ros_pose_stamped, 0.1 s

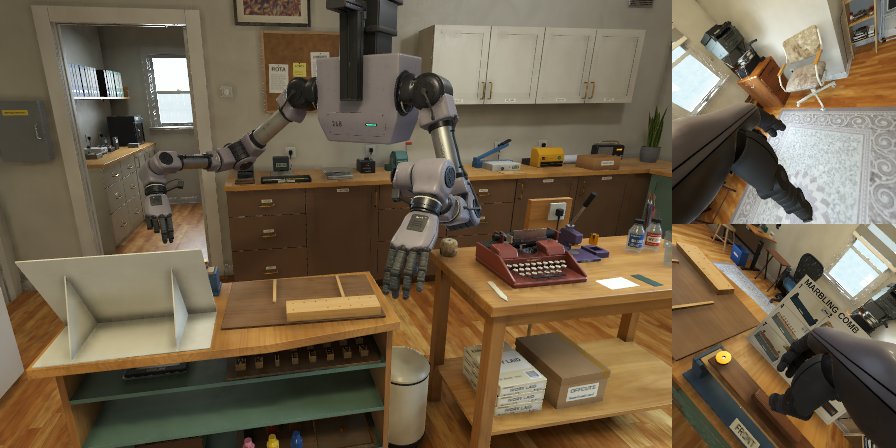R 452 -479 1054, 0 0 -100, 53 85 0, 32, tips 15 23 124, 23 70 125, 5 70 125, -11 40 66, -27 37 60. L 488 350 1125, 0 0 -100, -100 0 0, 96, tips 15 12 123, 26 -105 124, 5 -106 125, -16 -106 122, -40 -102 103. Base. Camera 1190 638 1478, -80 -52 -30, -54 84 -1
right_pose: {position: {x: 0.4519, y: -0.4787, z: 1.0537}, orientation: {x: -0.278, y: -0.960, z: 0.000, w: 0.001}}
right_gripper: {position: 0.0320}
right_thumb: {thumb_x: 0.0147, thumb_y: 0.0233, thumb_z: 0.1242}
right_index: {index_x: 0.0226, index_y: 0.0704, index_z: 0.1251}
right_middle: {middle_x: 0.0050, middle_y: 0.0703, middle_z: 0.1252}
right_ring: {ring_x: -0.0113, ring_y: 0.0400, ring_z: 0.0663}
right_little: {little_x: -0.0270, little_y: 0.0375, little_z: 0.0598}
left_pose: {position: {x: 0.4876, y: 0.3499, z: 1.1252}, orientation: {x: -0.707, y: 0.707, z: -0.003, w: 0.000}}
left_gripper: {position: 0.0960}
left_thumb: {thumb_x: 0.0150, thumb_y: 0.0120, thumb_z: 0.1231}
left_index: {index_x: 0.0259, index_y: -0.1054, index_z: 0.1244}
left_middle: {middle_x: 0.0050, middle_y: -0.1062, middle_z: 0.1253}
left_ring: {ring_x: -0.0161, ring_y: -0.1064, ring_z: 0.1217}
left_little: {little_x: -0.0397, little_y: -0.1020, little_z: 0.1032}
base: {forward: 0.0000, left: 0.0000, turn_left: 0.000}

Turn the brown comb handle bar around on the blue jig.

right_pose: {position: {x: 0.4524, y: -0.4783, z: 1.0539}, orientation: {x: -0.279, y: -0.960, z: -0.001, w: 0.000}}
right_gripper: {position: 0.0319}
right_thumb: {thumb_x: 0.0147, thumb_y: 0.0231, thumb_z: 0.1242}
right_index: {index_x: 0.0226, index_y: 0.0699, index_z: 0.1256}
right_middle: {middle_x: 0.0050, middle_y: 0.0699, middle_z: 0.1254}
right_ring: {ring_x: -0.0115, ring_y: 0.0401, ring_z: 0.0656}
right_little: {little_x: -0.0272, little_y: 0.0375, little_z: 0.0592}
left_pose: {position: {x: 0.4881, y: 0.3503, z: 1.1255}, orientation: {x: -0.707, y: 0.707, z: -0.001, w: 0.000}}
left_thumb: {thumb_x: 0.0150, thumb_y: 0.0119, thumb_z: 0.1231}
base: {forward: -0.0115, left: -0.0173, turn_left: 0.034}
